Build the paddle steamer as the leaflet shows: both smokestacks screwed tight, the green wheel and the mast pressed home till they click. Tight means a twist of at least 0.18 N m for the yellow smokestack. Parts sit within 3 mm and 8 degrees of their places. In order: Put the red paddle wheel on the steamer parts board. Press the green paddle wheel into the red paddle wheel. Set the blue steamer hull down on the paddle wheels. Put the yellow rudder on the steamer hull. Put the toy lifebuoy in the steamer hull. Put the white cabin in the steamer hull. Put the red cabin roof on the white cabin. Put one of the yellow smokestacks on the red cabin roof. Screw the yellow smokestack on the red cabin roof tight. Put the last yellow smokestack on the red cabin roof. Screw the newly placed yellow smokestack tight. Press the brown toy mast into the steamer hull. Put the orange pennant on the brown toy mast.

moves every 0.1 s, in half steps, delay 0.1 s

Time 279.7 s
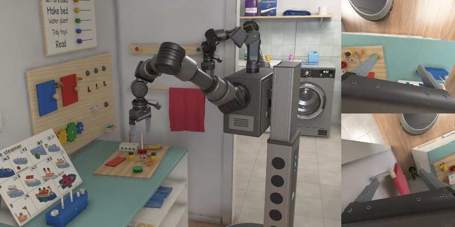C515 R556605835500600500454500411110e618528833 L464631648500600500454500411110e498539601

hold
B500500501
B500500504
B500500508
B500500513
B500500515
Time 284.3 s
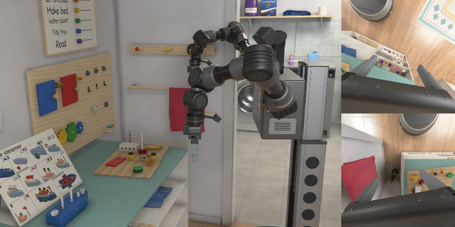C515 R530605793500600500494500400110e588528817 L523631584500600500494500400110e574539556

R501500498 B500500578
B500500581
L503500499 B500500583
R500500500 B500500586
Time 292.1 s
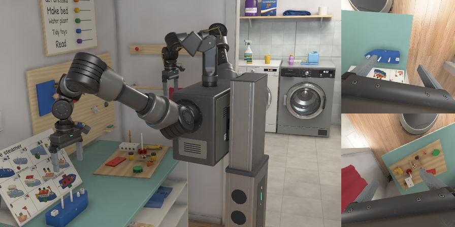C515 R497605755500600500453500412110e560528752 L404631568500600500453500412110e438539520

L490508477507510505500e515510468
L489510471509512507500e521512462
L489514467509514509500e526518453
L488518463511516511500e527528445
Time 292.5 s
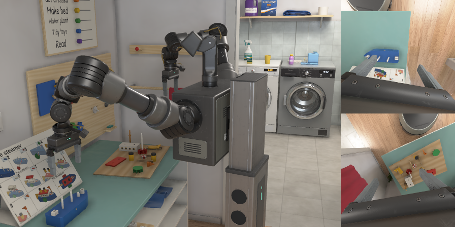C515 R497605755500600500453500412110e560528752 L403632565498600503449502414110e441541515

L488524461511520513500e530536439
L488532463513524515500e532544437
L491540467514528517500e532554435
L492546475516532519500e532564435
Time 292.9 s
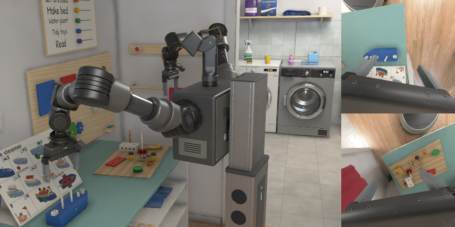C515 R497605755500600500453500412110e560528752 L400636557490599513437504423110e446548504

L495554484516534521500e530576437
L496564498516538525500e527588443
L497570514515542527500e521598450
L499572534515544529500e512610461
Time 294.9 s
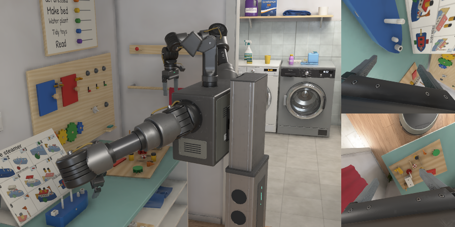C515 R497605755500600500453500412110e560528752 L410673617464574557469433568110e426609514

L485488463464524542500e478448522
L482486461464524540500e480448520
L478482458464522540500e482448518
L478480458465520537500e486448517
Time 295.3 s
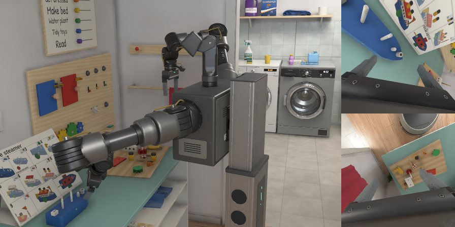C515 R497605755500600500453500412110e560528752 L408671610452575546500448585110e422600518

L478478454467518533500e491450511
L480478454469516531500e495454509
L482478456471514529500e497460510
L482478459474512525500e497458506
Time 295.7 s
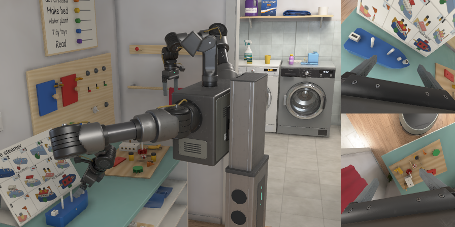C515 R497605755500600500453500412110e560528752 L404667603442572538520468593110e420590520

L485480463476510520500e499466508
L485480467480508518500e499468506
L489484471483506516500e499474506
L490486477487506513500e500476502
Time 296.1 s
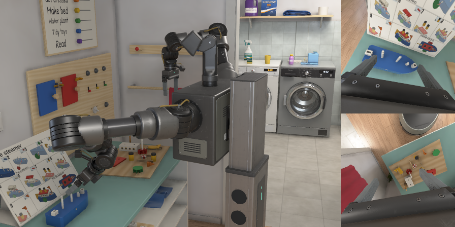C515 R497605755500600500453500412110e560527752 L401663595433568531531488594110e420584521

L492490483489504509500e500486504
L495494488493502507500e498490504
L497496494
hold
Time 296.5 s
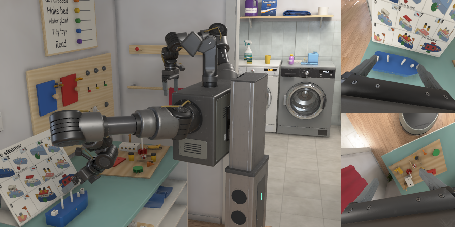C515 R497604755500600500453500412110e560527752 L399660591429564527535499594110e420581521

hold
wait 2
R502498504
R507496509500500502500
R514496517500500504500
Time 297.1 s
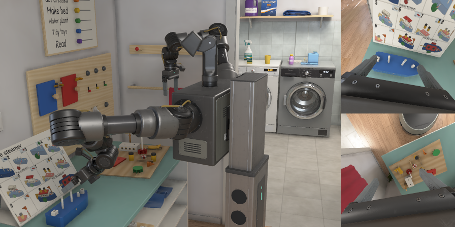C515 R497605755500600500453500412110e560528752 L399660590428564527535500594110e420580521

R518494522501500506500e532504503
R523494528499500508500e538504502
R525490534499500510500e546504502
R532492537499502510500e553508505
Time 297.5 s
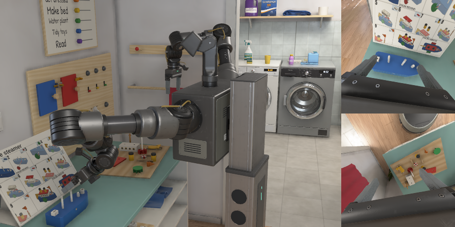C515 R500604759496600500453498412110e565528753 L399660591428564527535500594110e420580522

R536494541501500512500e559514505
R540498544499500512500e565520506
R544500546499498514500e571524505
R549504548498498516500e575530507
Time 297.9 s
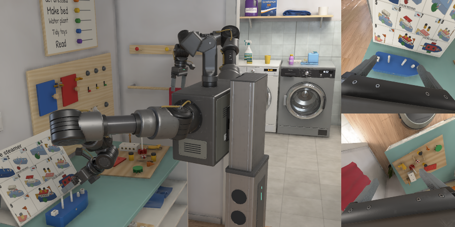C515 R508602768487599499453493412110e576531754 L399661591428564527535500594110e420580522

R548510546498496518500e577538509
R548518544498494518500e577548509
R546526542498492520500e575556509
R542536538496490520500e571566511
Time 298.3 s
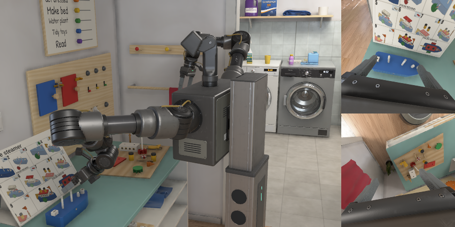C515 R517605776475597497458486411110e591538756 L399660591428564527535500594110e420580521

R535542531496488522500e565572512
R525550526496484522500e558580515
R514558519496482524500e548588518
R499564512496478524500
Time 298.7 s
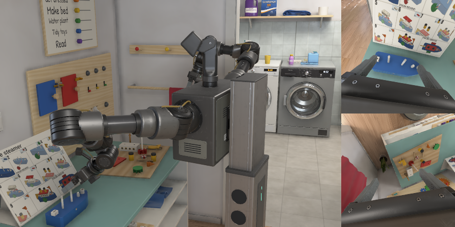C515 R523613782461592491469477408110e604552758 L399660591428564527535500594110e420580522

R484568503498474524500
R469570493500470526500e508598523
R452570484502466526500e494600527
R435566476505464528500e475600528
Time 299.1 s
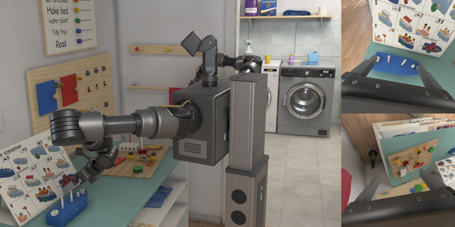C515 R521625783450585482487473405110e609570762 L399660591428564527535500594110e420580521

R421560469507460528500e459590530
R408552460509458527500
R399544451512454525500e433572532
R392534444516452525500e420560530
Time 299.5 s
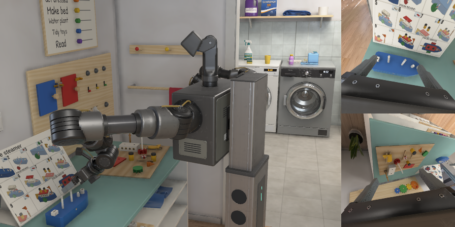C515 R504638776441575469521478405110e603588768 L399660591428564527535500594110e420580522

R386522438521450526500e410544528
R387512434522450524500e404528525
R389504430526448524500e400510521
R391494430530446523500e393494518
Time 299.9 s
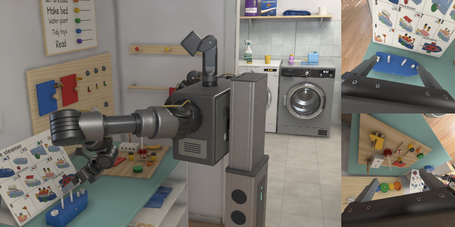C515 R483642764441570459555496416110e586598774 L399660591428564527535500594110e420580521

R397488433534446523500e393480514
R406484436538448521500e394464510
R416482440542448518500e398454504
R429484444544446516500e403442497
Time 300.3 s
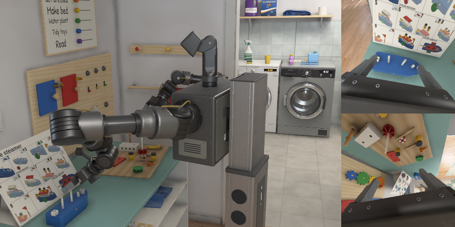C515 R463640751447572455579523444110e565595776 L399660591428564527535500594110e420580522

R439490451547444514500e404434487
R450496462549442511500e412428482
R463500473551440507500e413422474
R477504488551442503500e427422471
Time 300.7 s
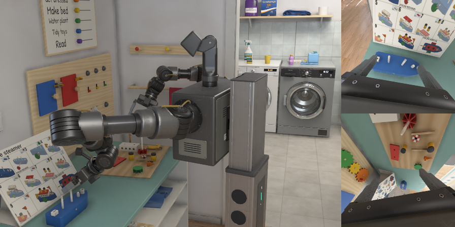C515 R452638742457581460590542488110e546583774 L399661591428564527535500594110e420580522

R488506501550442499500e435424468
R497506512548446498500e445426465
R502502524546448496500e450428462
R505498532544452494500e458430462 L500500500
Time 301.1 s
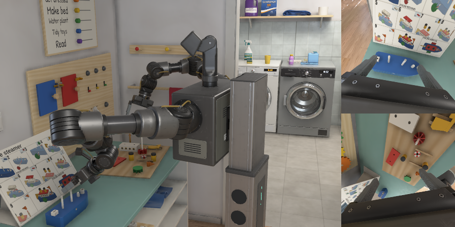C515 R449639743469592475586538535110e533568769 L399660591428564527535500594110e420580522

R507492535539456492500e464436461
R508486539535462493500e470442463
R510482539533468491500e477448466
R510480539529472491500e481452468
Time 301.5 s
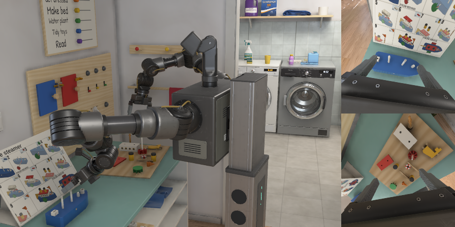C515 R451638750479597492572521566110e526556761 L399661590428564527535500594110e420580522

R509480535525476492500e483458469
R509480533522480494500e489464473
R507482528518484494500
R506484524514488495500
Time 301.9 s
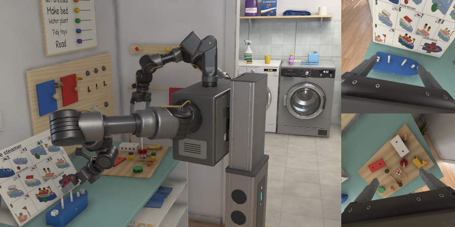C515 R452634757484599505562506579110e523547756 L399661590428564527535500594110e420580522

R503488516510492495500
R503494508506496497500
hold
hold
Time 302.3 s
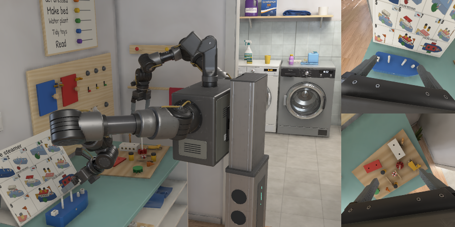C515 R453632759486599510558500582110e522545753 L399661590428564527535500594110e420580522

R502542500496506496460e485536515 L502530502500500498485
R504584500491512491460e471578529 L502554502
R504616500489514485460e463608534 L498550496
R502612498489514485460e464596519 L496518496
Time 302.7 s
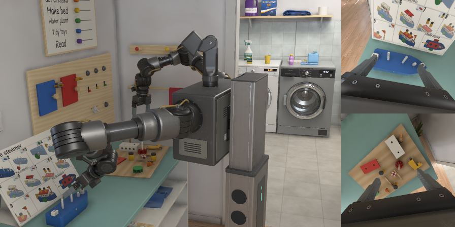C515 R453642759490599507561501579091e520551756 L399667591429565526535500594103e422589517

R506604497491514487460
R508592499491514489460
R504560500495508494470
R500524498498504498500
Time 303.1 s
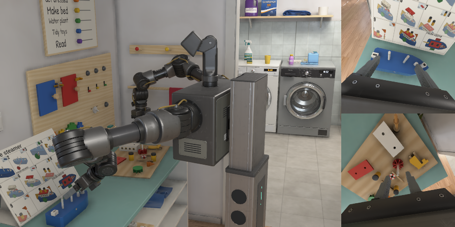C515 R454660759499600501568500574041e513567758 L399668591429565527535500594095e425594512

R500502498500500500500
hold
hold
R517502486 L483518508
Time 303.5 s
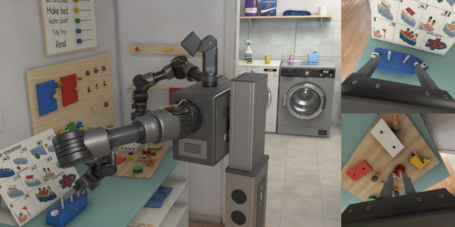C515 R454663759500600500569500573025e512570758 L399668590429565527535500594095e425594512

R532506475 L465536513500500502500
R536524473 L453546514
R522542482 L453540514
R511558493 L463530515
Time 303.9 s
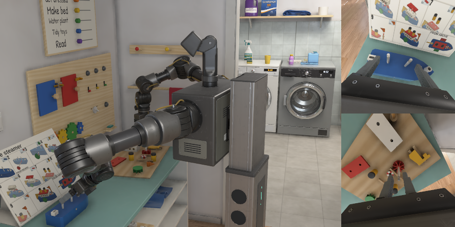C515 R459666755500600501569500573025e515570760 L393674592428564527535500594095e427601511

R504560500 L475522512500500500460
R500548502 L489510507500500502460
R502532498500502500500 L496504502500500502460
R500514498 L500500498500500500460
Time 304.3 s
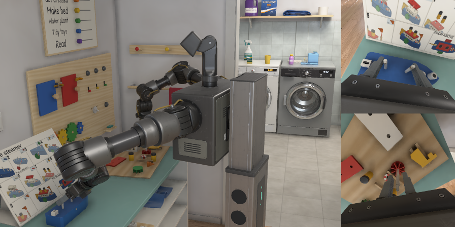C515 R460676755500600500569500573025e514577761 L388678595428564527535500594069e426604513

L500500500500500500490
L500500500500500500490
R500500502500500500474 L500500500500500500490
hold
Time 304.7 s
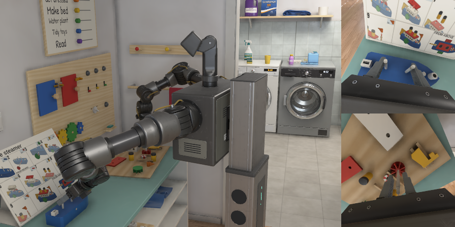C515 R460677754500600500569500572025e514578761 L388678594428564527535500594068e426604513

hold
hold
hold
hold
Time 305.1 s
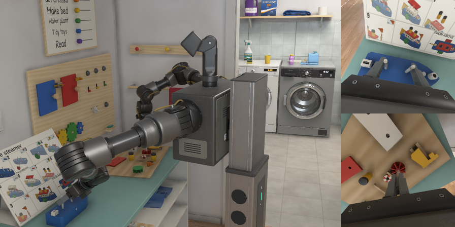C515 R460677755500600500569500572007e514578761 L388678594428564527535500594068e426604513

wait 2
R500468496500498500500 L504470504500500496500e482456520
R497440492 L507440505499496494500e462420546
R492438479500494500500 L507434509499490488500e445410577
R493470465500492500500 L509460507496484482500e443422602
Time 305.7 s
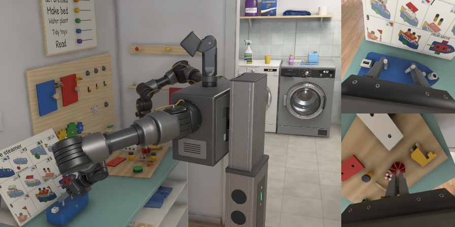C515 R460674754500600500569500573007e515575761 L388675595429565527535500594068e423597516

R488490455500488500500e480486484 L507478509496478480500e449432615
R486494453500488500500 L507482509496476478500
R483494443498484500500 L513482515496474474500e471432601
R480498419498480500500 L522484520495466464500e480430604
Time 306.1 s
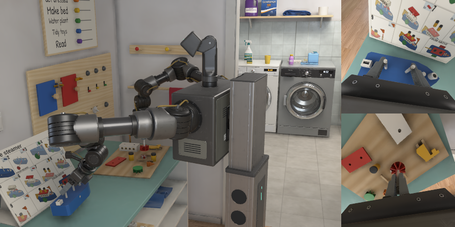C515 R458668748500600501564500577007e512571758 L390668597435573519525497597068e414584534

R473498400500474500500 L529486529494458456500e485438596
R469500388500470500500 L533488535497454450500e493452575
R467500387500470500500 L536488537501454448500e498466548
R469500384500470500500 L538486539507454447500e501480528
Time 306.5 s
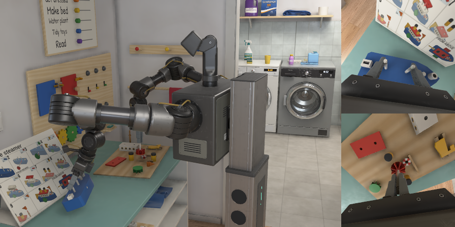C515 R453667729500600500551500586007e503570751 L396665602455589502498497600068e411573551

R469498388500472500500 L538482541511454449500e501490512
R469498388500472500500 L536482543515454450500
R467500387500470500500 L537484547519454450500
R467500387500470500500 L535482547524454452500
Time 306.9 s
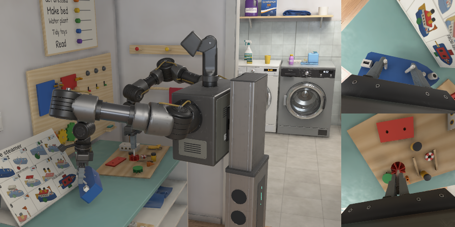C515 R448667710500600500535500594007e491570739 L402663608484599498471497596068e411570555

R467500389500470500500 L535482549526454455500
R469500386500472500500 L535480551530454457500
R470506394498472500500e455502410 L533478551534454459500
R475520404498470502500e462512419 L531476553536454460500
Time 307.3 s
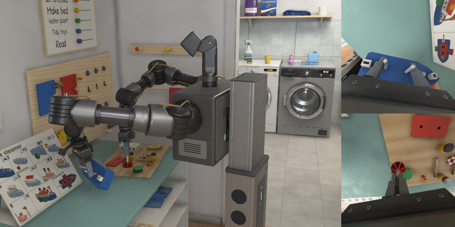C515 R441667688500600501516499599007e481571723 L408660618513598513442497582068e411575550

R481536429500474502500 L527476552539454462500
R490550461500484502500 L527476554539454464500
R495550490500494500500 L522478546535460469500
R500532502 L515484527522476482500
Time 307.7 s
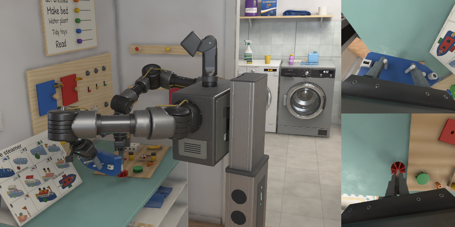C515 R437674671500600501497499600007e475575710 L414656629529584545417499556068e412585539

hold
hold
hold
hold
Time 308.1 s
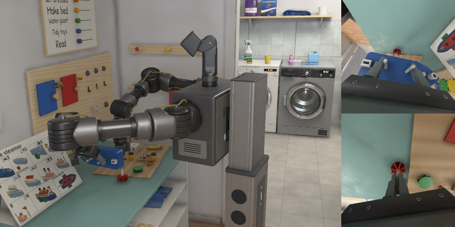C515 R437678671500600500496500600007e474578709 L416654632530577556412500547068e414589534

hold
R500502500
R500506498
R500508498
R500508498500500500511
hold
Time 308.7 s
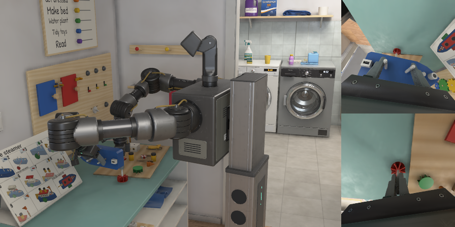C515 R437678671500600500497500600007e474578709 L416654632530577556412500547068e414589534

hold
hold
hold
hold
R500468502 L500498500502500498500
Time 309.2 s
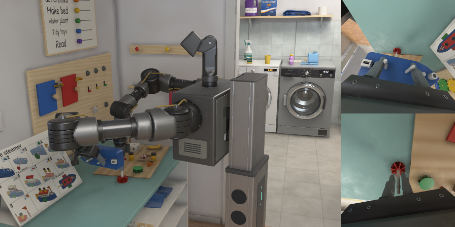C515 R436679671500600500497500600018e474579709 L416654632530577556412500547068e414589534

R502434502500500500507
R502408504500502500500
R511412511500506500525
R529436535500512500500
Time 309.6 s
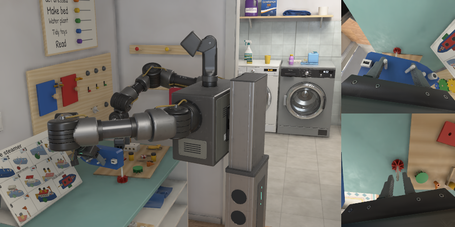C515 R437667671500600500497500600031e475572710 L416654632531577556412501547068e414589534

R548468564500516500517e537468569
R560500579500518498500
R557522575498518500509 L503498508
R548548560500518498500 L515498529
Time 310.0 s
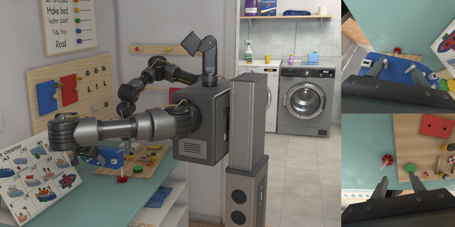C515 R446662683500600500508500600062e482565722 L416654632531577556412501547068e414589534

R535564547500516500505 L527496552
R528574538500516498500 L539496569
R523572532500514500500 L539496571
R516548521 L541494571
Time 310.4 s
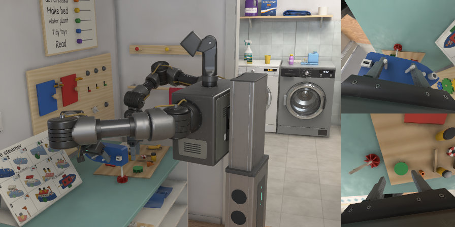C515 R452674692500600500519500598070e486573732 L421654642531577556412501547068e412590540

R507520507 L539492571
R502502500 L539494571
L536496567
Re500500498 L531504555e493502557
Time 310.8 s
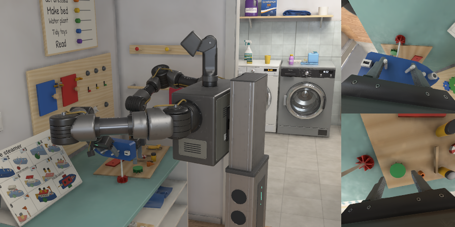C515 R454678693500600500521500598070e486578735 L428653656531577556412501547068e409591553

L524512542
R500498500 L514512523
hold
hold
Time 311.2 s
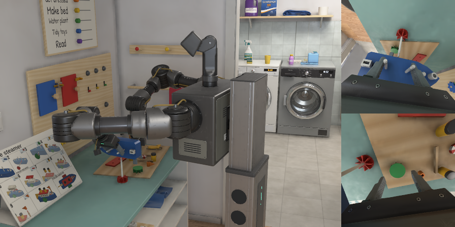C515 R454678694500600500521500598070e486578735 L432655663531577556412501547068e408592562

hold
hold
L500500502500500502500
L500504502
L502508502500502502500
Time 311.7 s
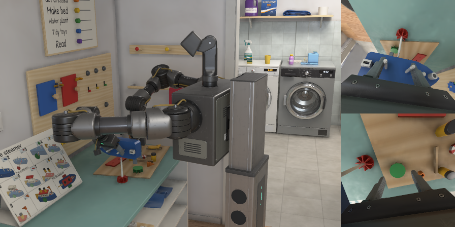C515 R454678694500600500521500598070e486578735 L432655663531577556412501547068e408592562

L502510502
L500510502
L500508500
L500508498
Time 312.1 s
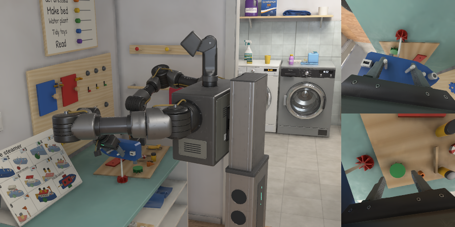C515 R454678694500600500521500598070e486578735 L432657663530577555412500548068e408593563

L502508498
L500510500
L500510500
L500510500
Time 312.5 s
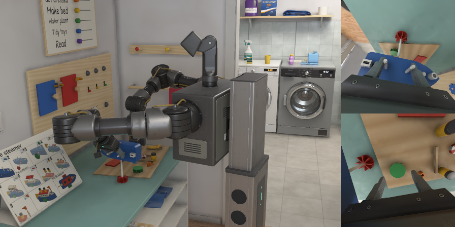C515 R454678694500600500521500598070e486578735 L432659663530577556412500548068e408594563

L502510500
L502506500
hold
hold
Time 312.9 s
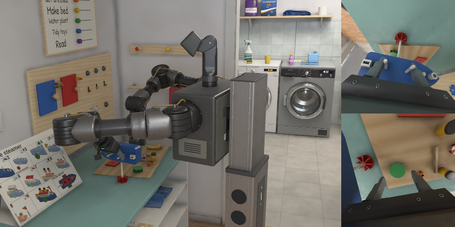C515 R454678694500600500521500598070e486578735 L432661663530577556412500548068e408596564

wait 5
R500522500 L502516500
R500542498 L502534500
R500558498 L500548500
R498556498500498500500 L498548500
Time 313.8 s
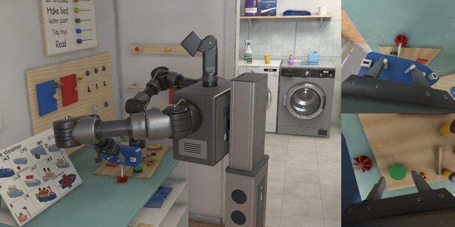C515 R454682694500600500521500598070e486580734 L433664663530578555412500548068e408598564

R498546500 L500548500500498498500
R500530500500500500460e496518496 L502546500
R500514500500500500460e498508498 L500544500
R500504500500500500460e498500498 L500542500e503520506
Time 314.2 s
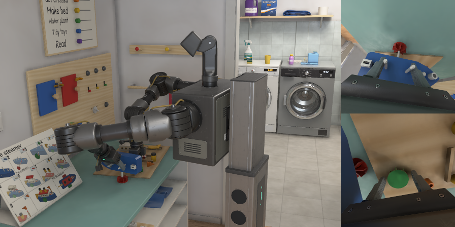C515 R453692694500600500521500598069e484587733 L433675663531578555412501547068e409604565

R500500498500500500460e498498496 L500536498
R502500500500500500460 L500524500
R502500500500500500490 L500512500
R502500500500500500490
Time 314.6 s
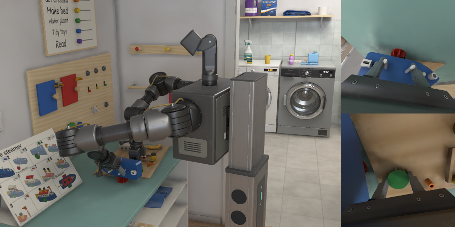C515 R453692693500600500520500598051e484587733 L432682663530577555412501547068e409607566

R500500500500500500490
hold
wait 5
R500466500
R500430498500494500500
